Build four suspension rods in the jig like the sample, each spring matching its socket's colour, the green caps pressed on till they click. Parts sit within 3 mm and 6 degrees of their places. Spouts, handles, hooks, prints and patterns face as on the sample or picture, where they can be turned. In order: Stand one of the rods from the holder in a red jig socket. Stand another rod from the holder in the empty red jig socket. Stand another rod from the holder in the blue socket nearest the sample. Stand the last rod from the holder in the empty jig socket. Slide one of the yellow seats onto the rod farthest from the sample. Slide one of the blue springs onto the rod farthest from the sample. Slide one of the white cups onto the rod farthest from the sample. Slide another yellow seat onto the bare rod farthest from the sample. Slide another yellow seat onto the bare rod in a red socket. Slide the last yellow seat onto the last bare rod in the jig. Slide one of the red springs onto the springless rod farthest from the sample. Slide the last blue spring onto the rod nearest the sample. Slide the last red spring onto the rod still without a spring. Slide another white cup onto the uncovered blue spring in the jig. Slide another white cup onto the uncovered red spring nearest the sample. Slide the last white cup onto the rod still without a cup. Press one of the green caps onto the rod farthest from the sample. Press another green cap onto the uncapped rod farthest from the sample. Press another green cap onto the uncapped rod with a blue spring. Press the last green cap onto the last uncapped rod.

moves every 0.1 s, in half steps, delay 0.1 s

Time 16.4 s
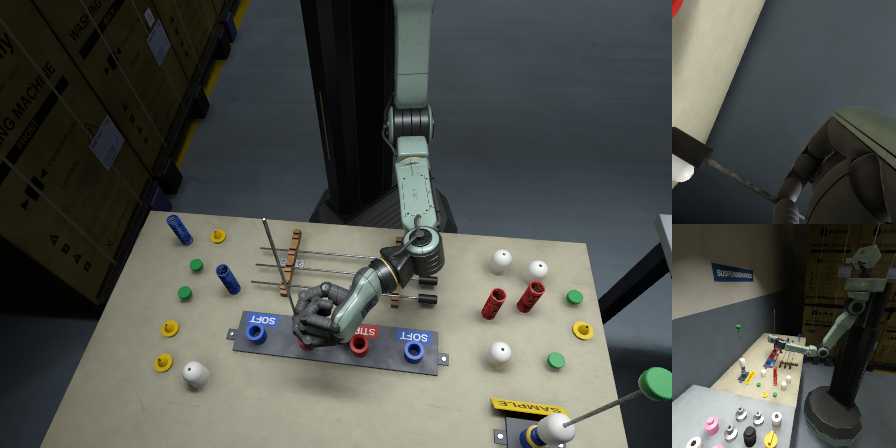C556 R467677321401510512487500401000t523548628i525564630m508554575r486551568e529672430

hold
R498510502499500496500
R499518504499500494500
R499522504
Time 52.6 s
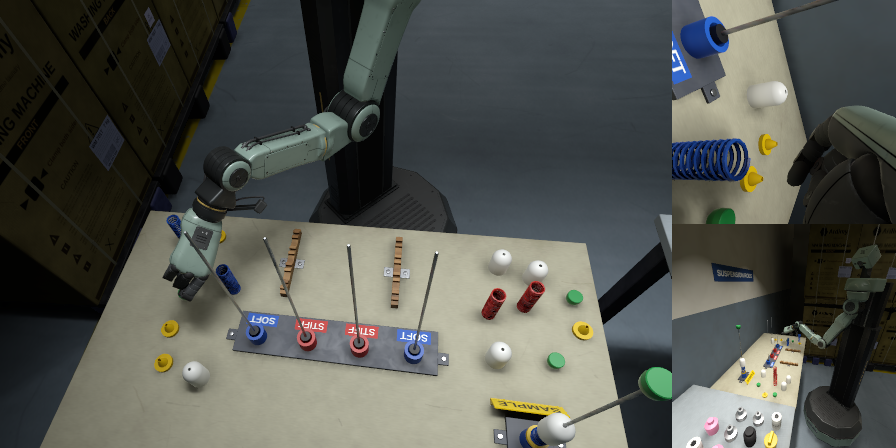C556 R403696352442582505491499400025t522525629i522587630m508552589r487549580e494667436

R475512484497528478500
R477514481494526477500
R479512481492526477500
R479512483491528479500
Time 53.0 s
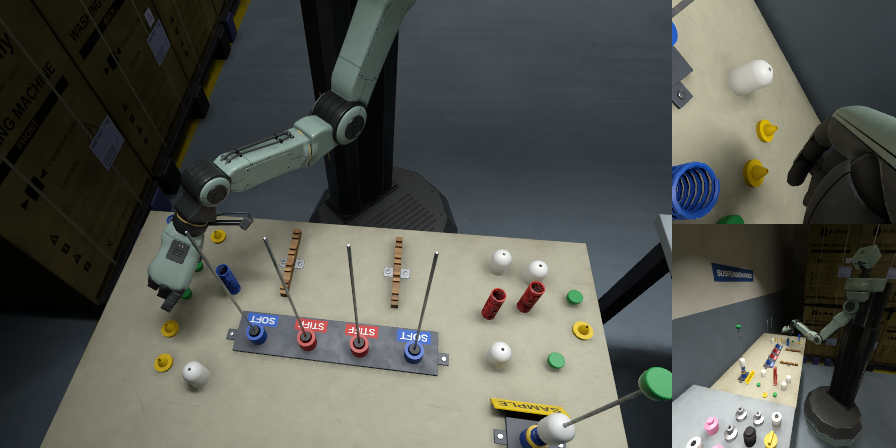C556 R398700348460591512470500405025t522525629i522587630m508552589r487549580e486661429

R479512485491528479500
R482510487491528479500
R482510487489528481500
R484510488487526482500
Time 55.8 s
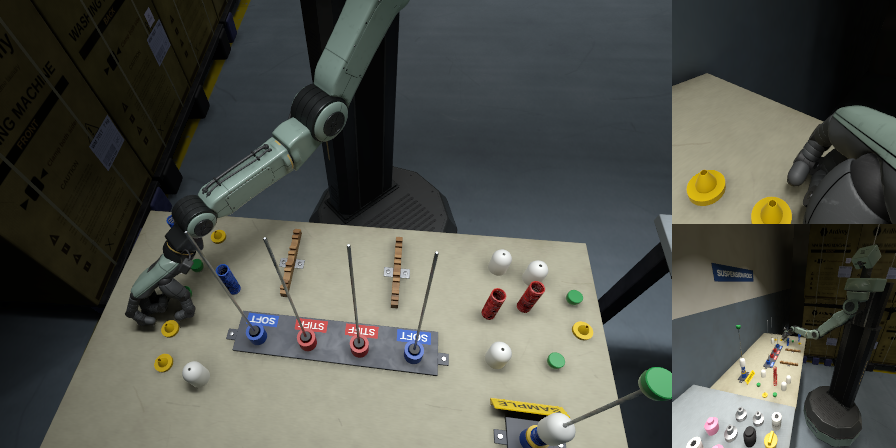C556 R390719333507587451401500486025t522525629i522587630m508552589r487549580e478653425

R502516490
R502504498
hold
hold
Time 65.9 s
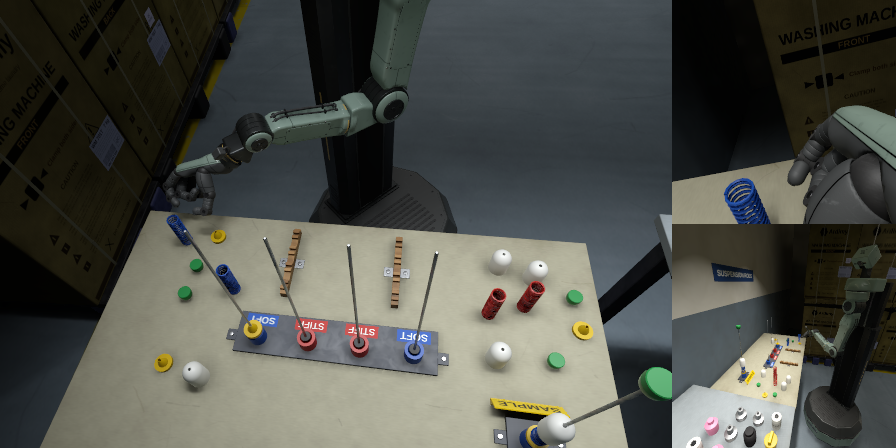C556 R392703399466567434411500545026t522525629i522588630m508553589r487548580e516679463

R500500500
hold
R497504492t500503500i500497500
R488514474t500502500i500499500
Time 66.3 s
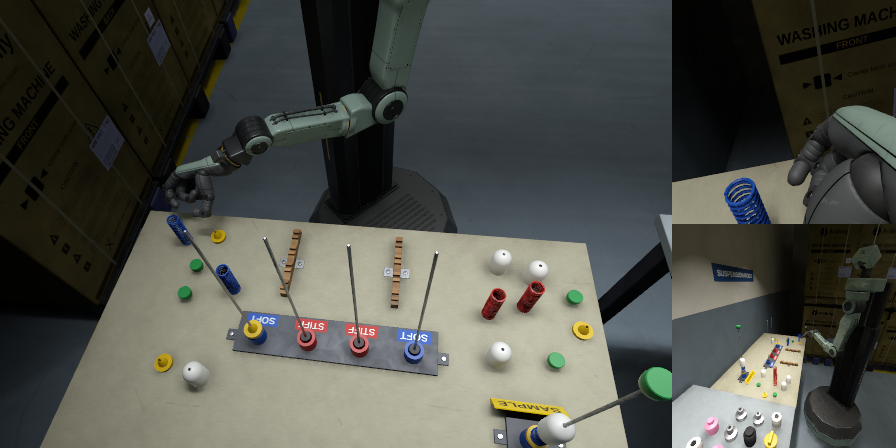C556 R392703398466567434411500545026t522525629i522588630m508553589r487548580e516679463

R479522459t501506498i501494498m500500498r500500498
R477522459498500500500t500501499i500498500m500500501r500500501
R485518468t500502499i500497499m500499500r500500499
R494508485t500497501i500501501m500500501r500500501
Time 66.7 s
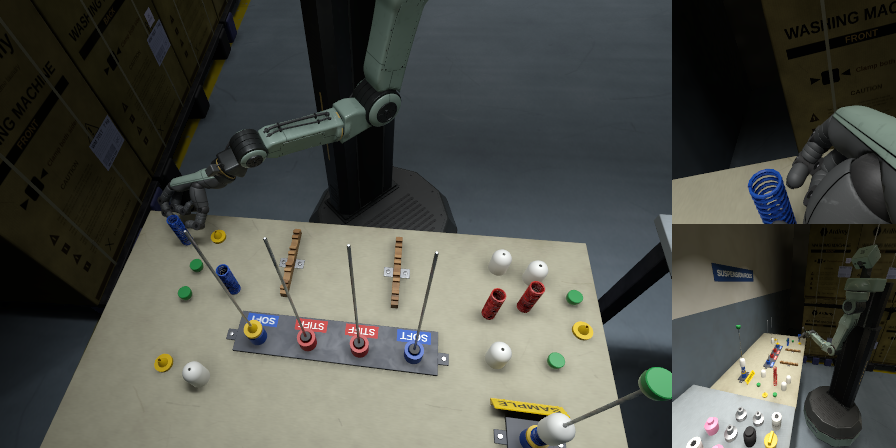C556 R388707390466567433411500545019t522529628i523583629m508552589r487548579e510678459

Rt500499501
R500498500
hold
Rt500502500i500498500
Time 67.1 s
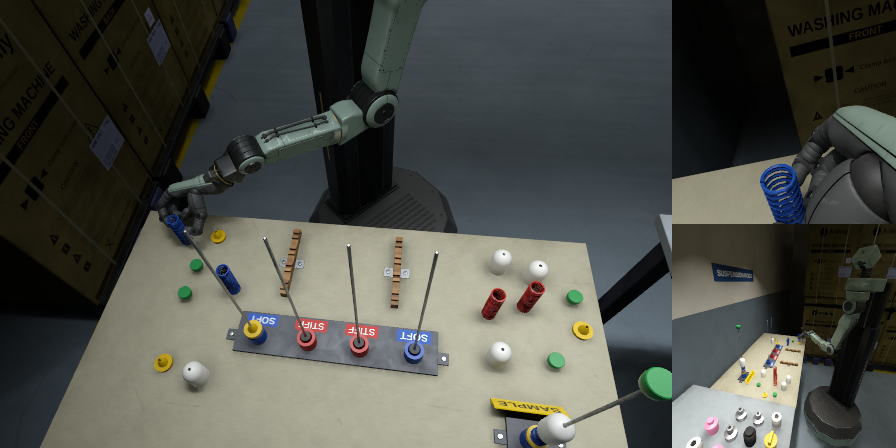C556 R387708389466567433411500545021t522528629i523584630m508552589r487548580e510677459

Rt500505500i500495501
hold
Ri501495500
Rt500502500i501494500
Rt500498499i500499499
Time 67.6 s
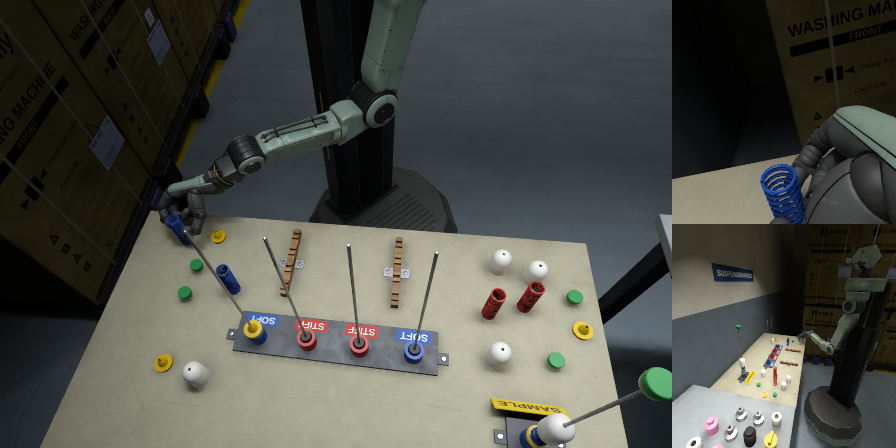C556 R387708389466567433411500545014t522533629i523579631m508552589r487548580e510677459

Rt500501498i500497498m500500498r500500498
Rt501505498i501495497m500500496r500500496
R500492500t501506498i501494498
R502474498t501507498i501493498m500500496r500500496
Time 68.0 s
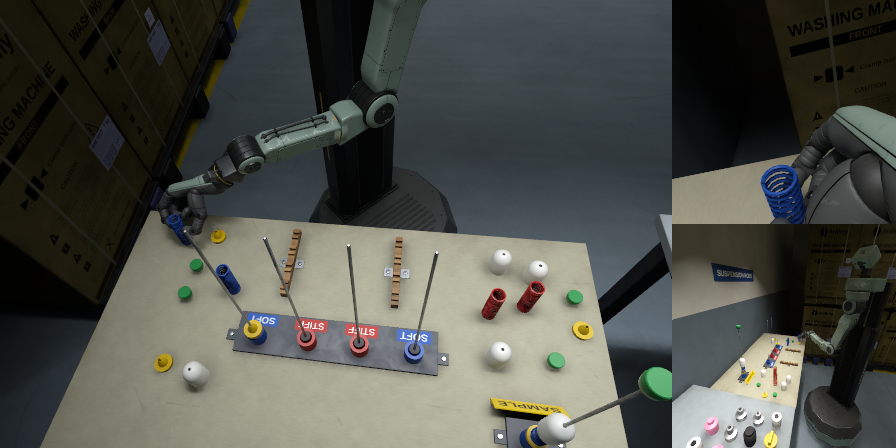C556 R387708389466567433411500545013t522533628i524577630m508553586r487548577e510677459

R507454493500498500500m500500496r500500497
R519436481500494500500i501492497m500500496r500500497
R530424469500490500500t500506498m500500496r500501497
R535418464502488500500m500500496r500501497
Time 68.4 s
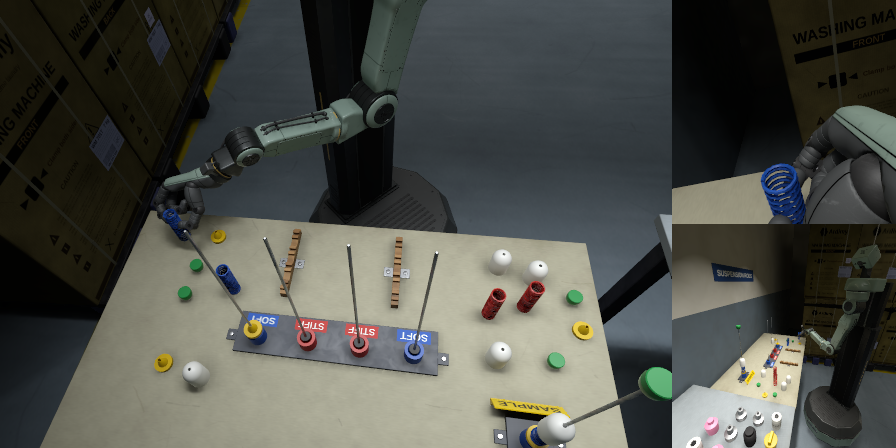C556 R390696386468567432410500543012t523534628i523577630m508553582r487549573e510677458

R536414460500486500500
R536414458500486500500m500501497r500501497
R536416460500486498500
R536416460500484498500
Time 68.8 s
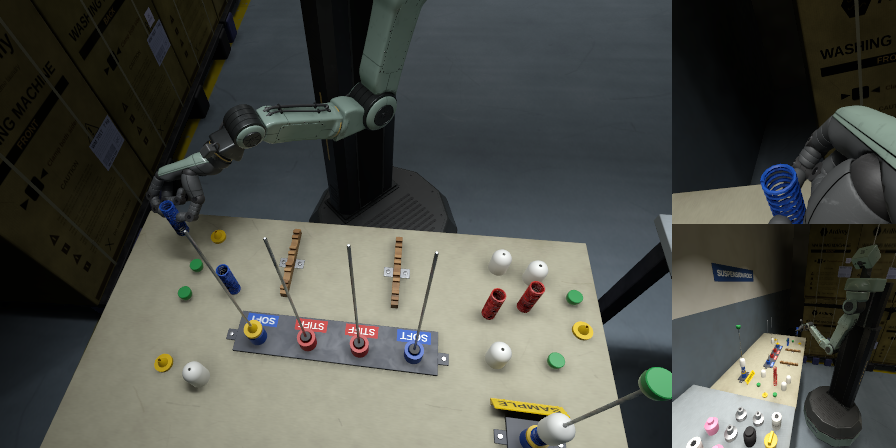C556 R399677377475567430406500534012t523534629i523577630m508553577r487550569e507676454

R536414458500482500500m500501499r500502499
R536414458500482500500
R538416458500480500500
R536416458500474500500
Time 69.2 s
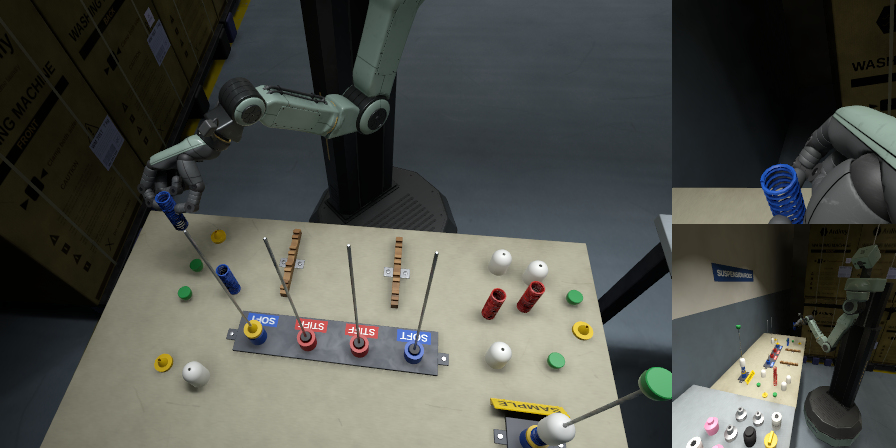C556 R407658368484567428402500522012t523534629i523577630m508554576r487552568e501673448

R534414460500470500500
R534414460500468498500
R534416458500468498500
R534414458500470500500
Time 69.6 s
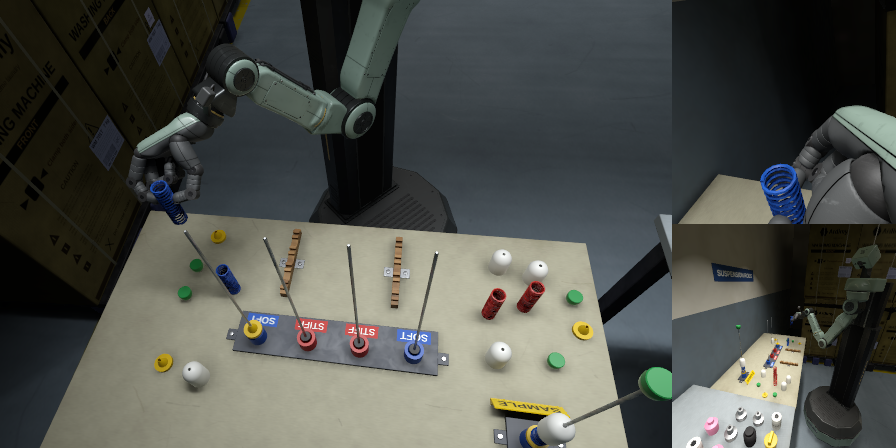C556 R416640358500567426400500500013t523534629i523577630m508554576r487552568e491667439

R534414460500474500500
R536414460500476500500
R536414458500478498500
R536416458500478498500
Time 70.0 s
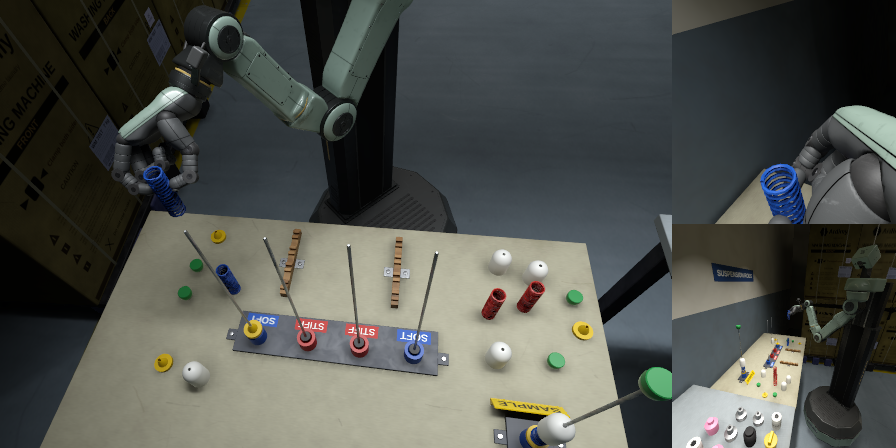C556 R425621349514567428402500480013t523534629i523577630m508554576r487552568e480656428

R536416458498478500500
R536418456498480500500
R532428461500484500500
R526448470500488500500
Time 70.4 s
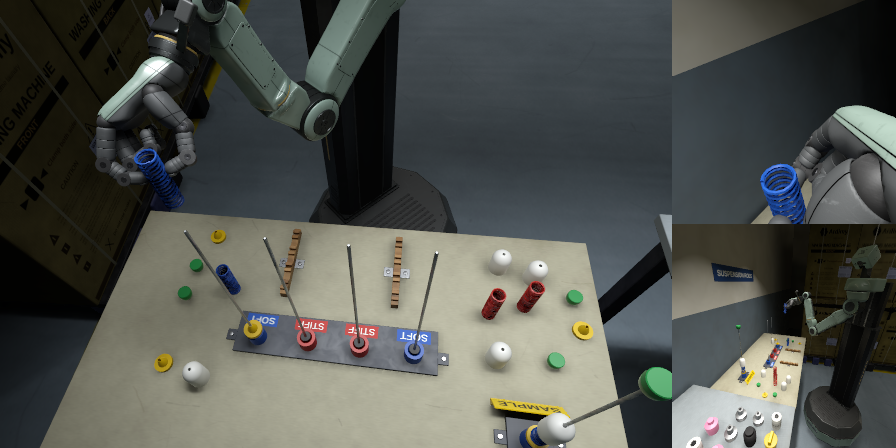C556 R433602340526567430406500465013t523534629i523577630m508554576r487552568e473644417

R517468479500492500500
R507486491
hold
R500500500
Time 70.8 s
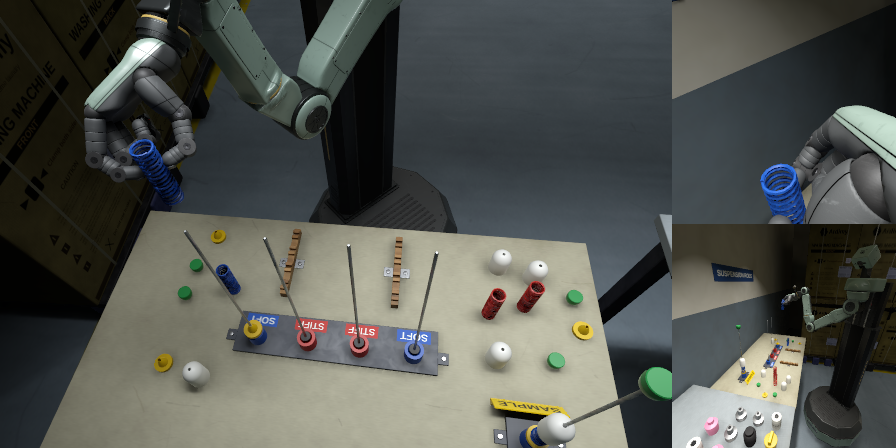C556 R437597336529567432408500461013t523534629i523577630m508554576r487552568e472640414

hold
R505500491
R514500472
R521500456
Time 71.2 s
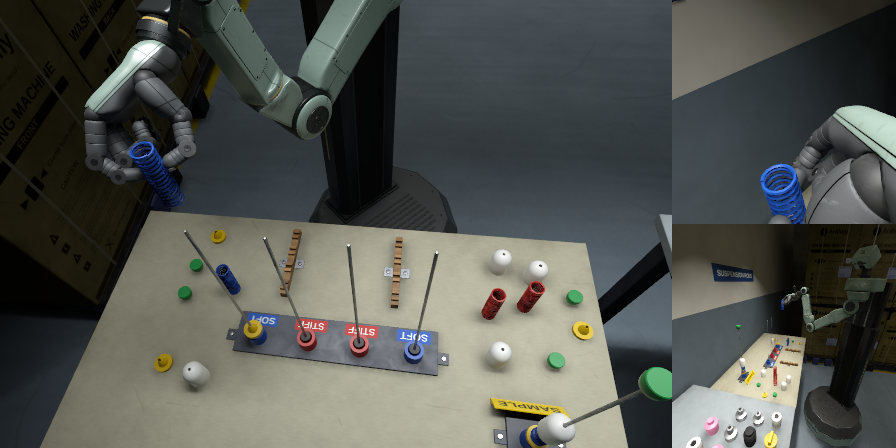C556 R438597333529567432408500461013t523534629i523577630m508554576r487552568e473640412

R523504452500500498500
R518512459
R509526478
R503544495
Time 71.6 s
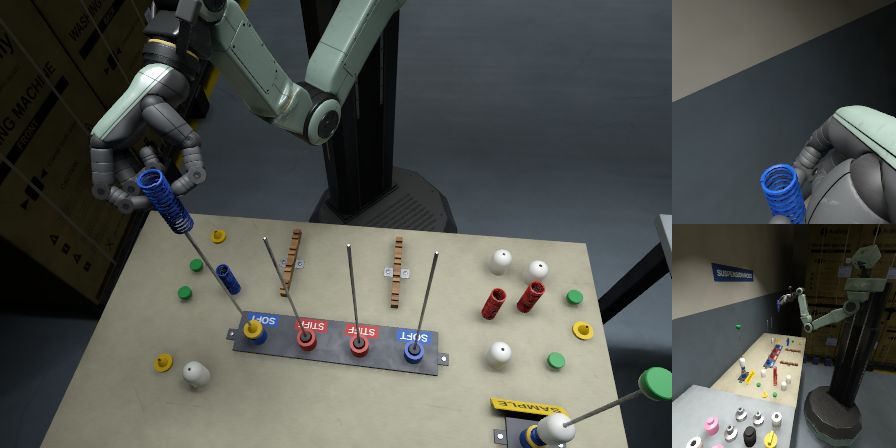C556 R442600324530567432408501461013t523534629i523577630m508554576r487552568e477641409

R500562502
R500578500
R500596500
R502606500
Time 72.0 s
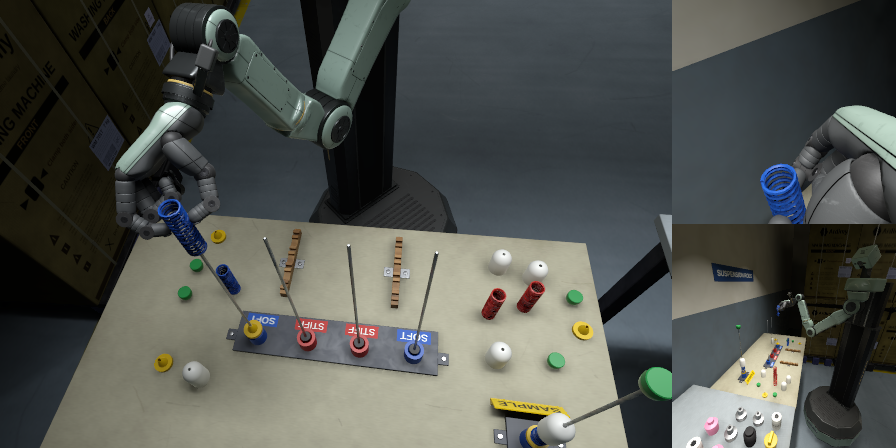C556 R442618324530567432408501461013t523534629i523577630m508554576r487552568e484652417

R500608502
R500606502
R500608502
R500608500
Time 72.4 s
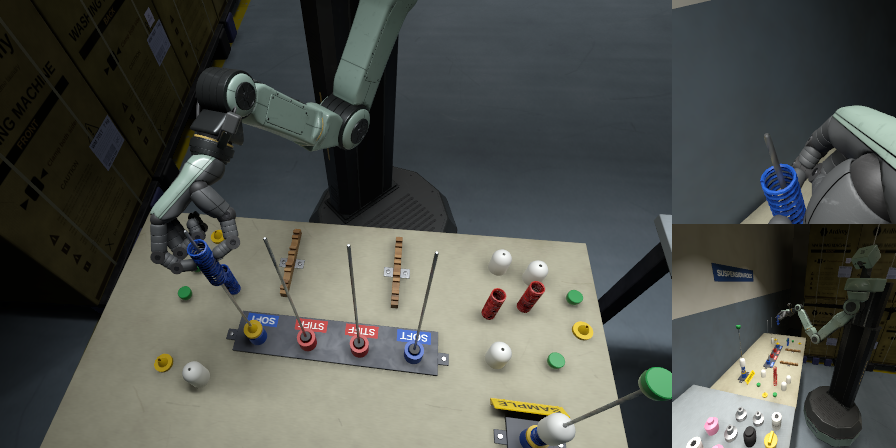C556 R442642324530567432408501461013t523534629i523577630m508554576r487552568e493663428

R500608500
R502606502
R502608502
R500606500
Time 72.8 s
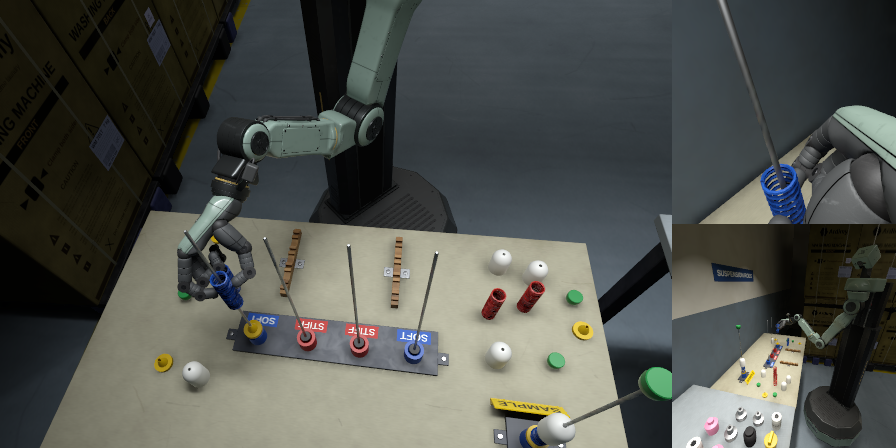C556 R442666324530567432408501460013t523534629i523577630m508554576r487552568e501670437

R500606500
R500596502
R500574502
R500554500
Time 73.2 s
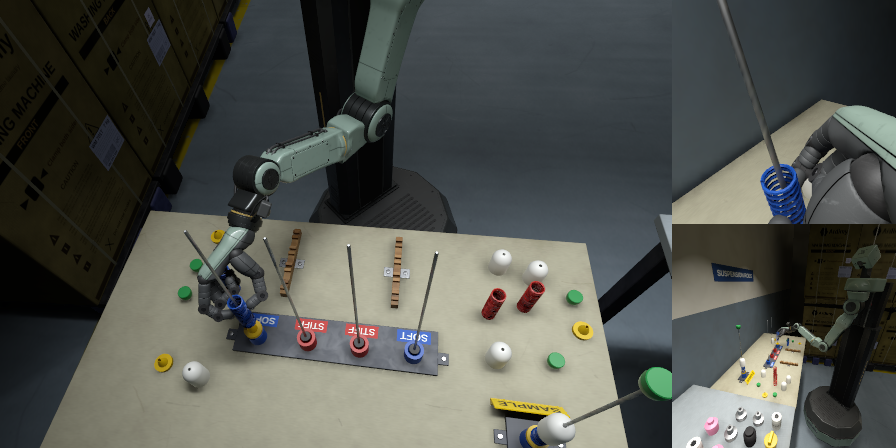C556 R442686324530567432408501460013t523534629i523577630m508554576r487552568e505673441

R500542500
R500528500
R500512500
hold
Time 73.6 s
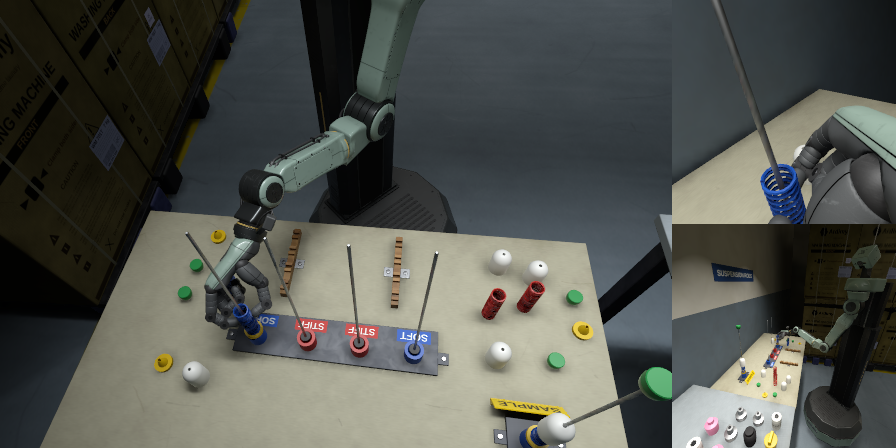C556 R442694324530567432408501461013t523534629i523577630m508554576r487552568e506674443

R500500502
hold
R500500500t500504498i501495499
R500500500500502500500t500501500i500499500
R500500500500504500500t500499500i500501500
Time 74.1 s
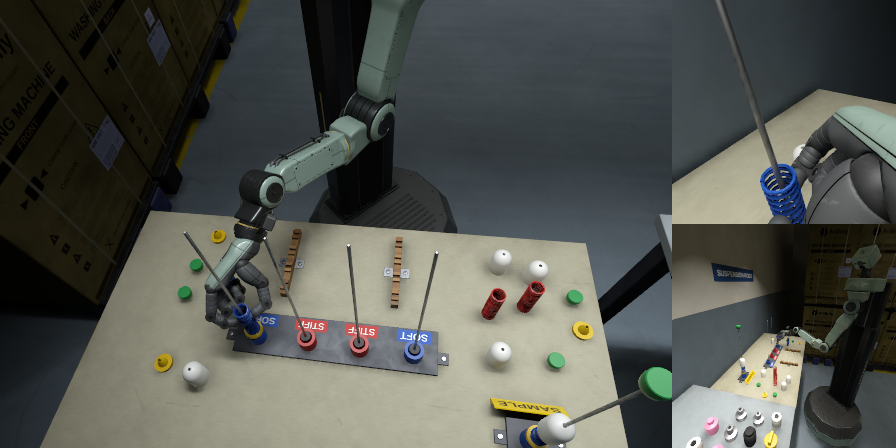C556 R442694325529567431408501461013t523534629i523577631m508554576r487552568e507674443

R502500500500504500500
R497500509t500499499i500500499
R488500528500502500500t500498500i500501500
R478498542t500495501i499504500
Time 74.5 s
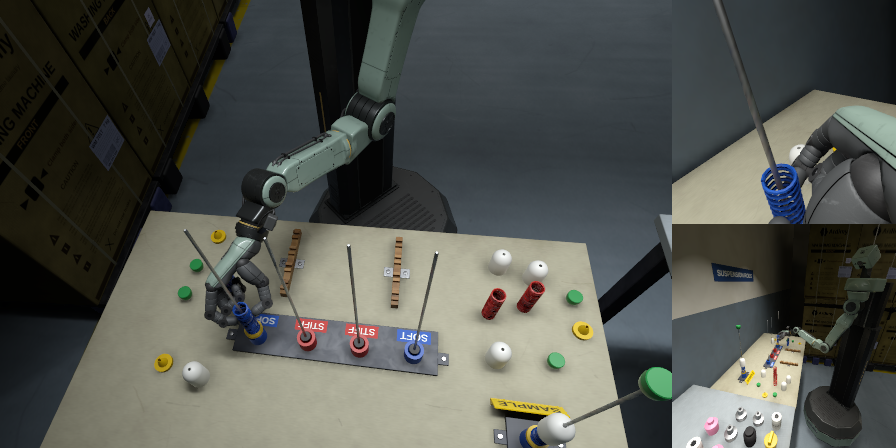C556 R441694326528567431407501463015t523532629i523579630m508554576r487552568e507674443

R469494537500498502500t500492501i499509500m500499505r500498505
R455484521504496501500t499491501i499509499m500500507r500499506
R430474503509496503500t499496499m500500507r500499506
R414466483509496505500i500502500m500500507r500499506
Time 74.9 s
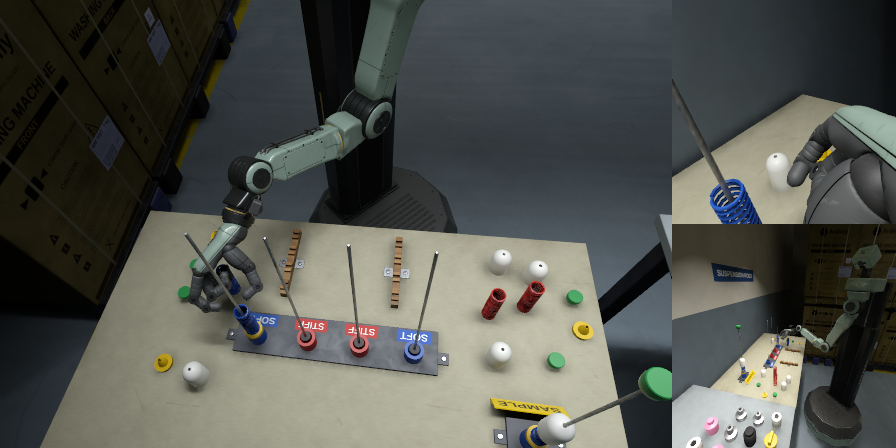C556 R430691332528569433408500462029t522523630i522588630m508554583r487551573e501672443

R413464463507498503500m500499506r500498505
R419470448505500503500m500499505r500498504
R430476440
R446486442502502502500
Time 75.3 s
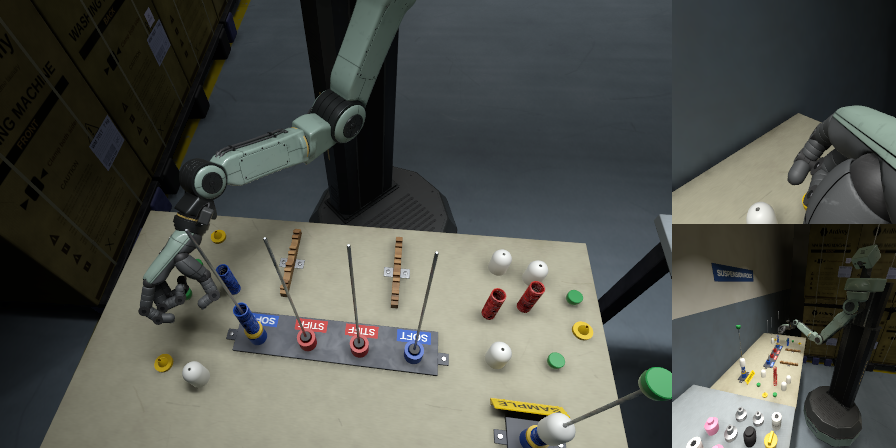C556 R412684322528572436408500460028t522524629i522589630m508553589r487548579e485661430

R472500452502502502500r500500501
R493508467
R501506484
R501502496
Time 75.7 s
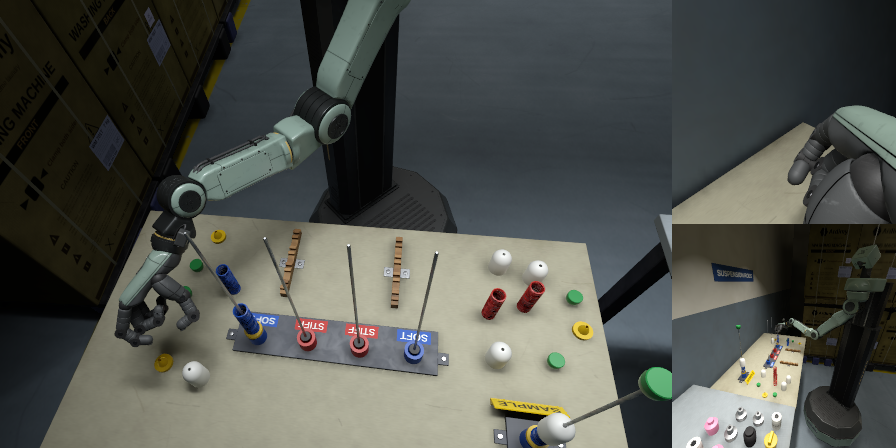C556 R408685314527573437408500460028t522524629i522589630m508553590r487548580e481655424

hold
hold
R500502500
R502512500e500514500
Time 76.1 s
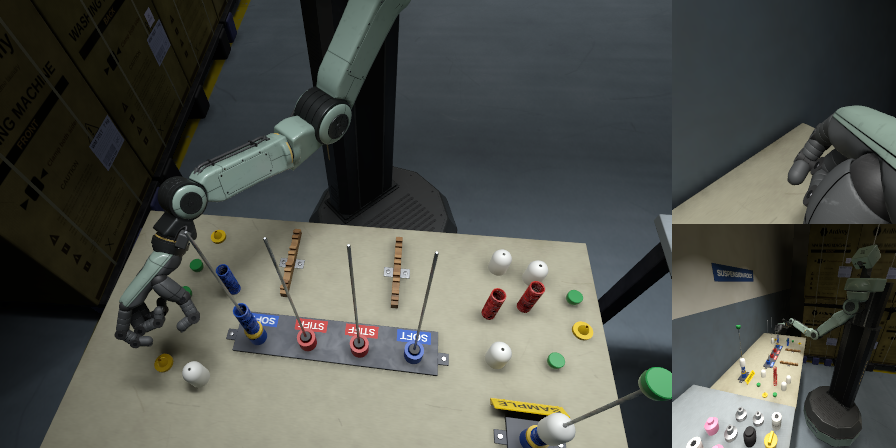C556 R408685314527573437408500461028t522524629i522589630m508553590r487548580e481655424

R502528502e500530500
R500542502e500540500
R498550500e500540500
R500546500e500540500
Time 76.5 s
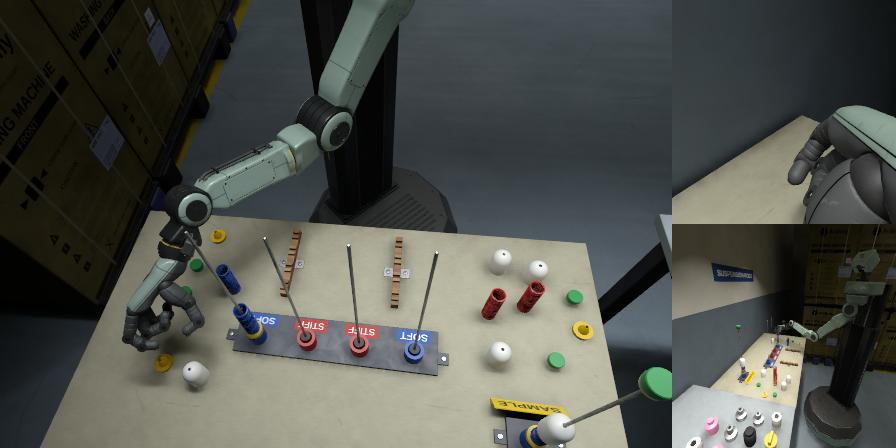C556 R408694314527573437408500461028t522524629i522589630m508553590r487548580e481663424

R500540500e500540500
R500538500e500540500
R500538500e500540500
R500536500e500540500
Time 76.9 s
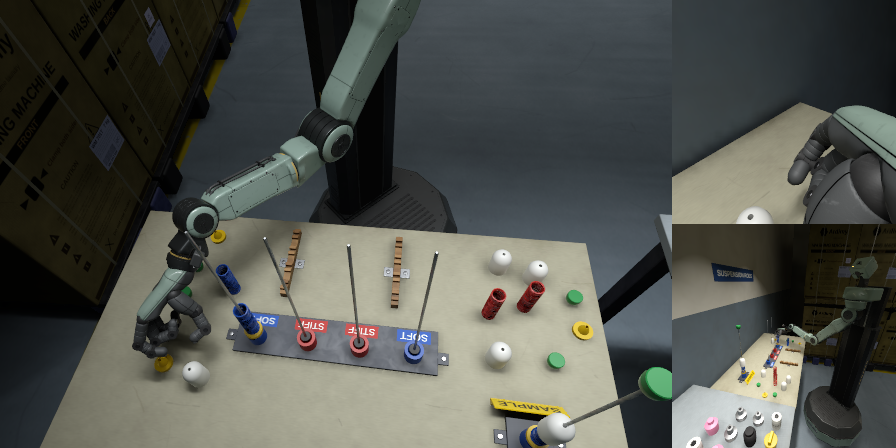C556 R408702314527573437408500461028t522524629i522589630m508553590r487548580e481670424

R500530500e500540498
R500516500e500528498
hold
hold
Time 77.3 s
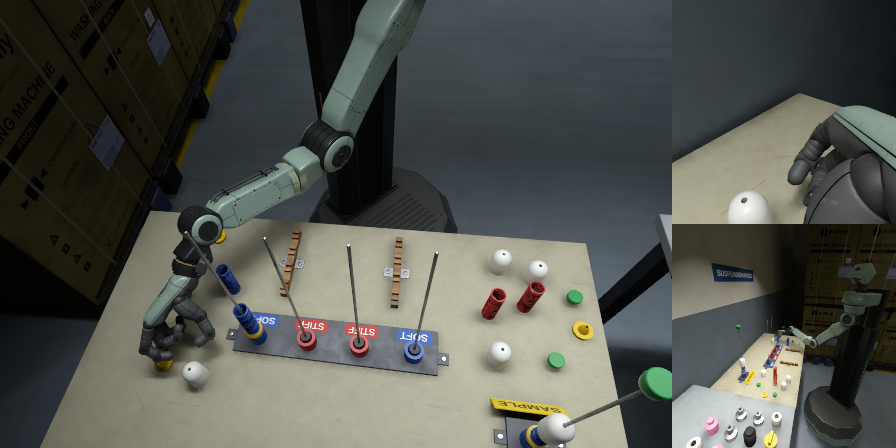C556 R408707314527573437408500461028t522524629i522589630m508553590r487548580e481678424

hold
hold
R506512489502500500500
R511522478
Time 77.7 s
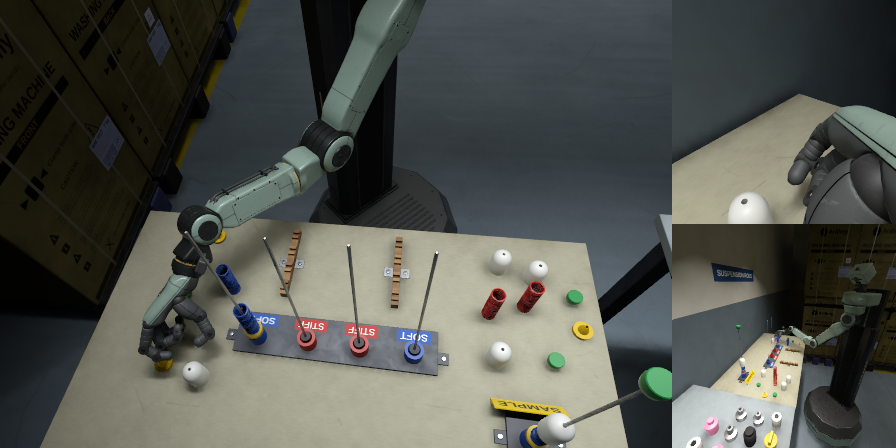C556 R408708313527573437408500461028t522524629i522589630m508553590r487548580e481677424

R515530469
R517532465
R513526470
R509516480
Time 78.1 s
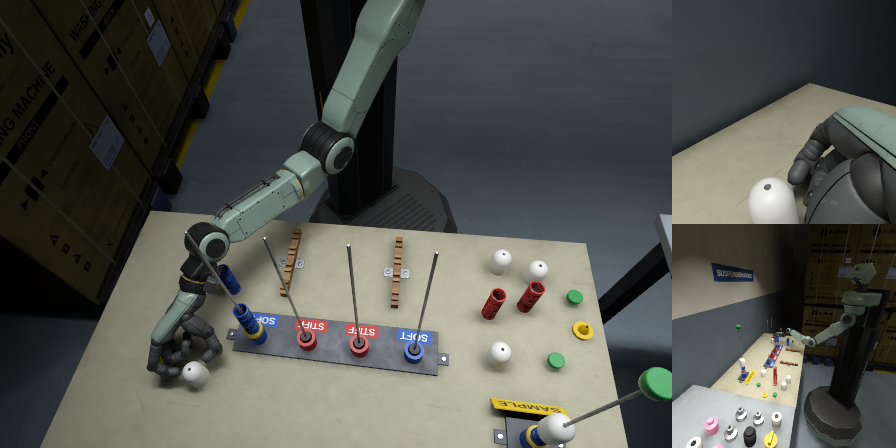C556 R411714306527573437408500461028t522524629i522589630m508553590r487548580e482675420

R505508491
R502502498
hold
hold
Rt500502500i500498500
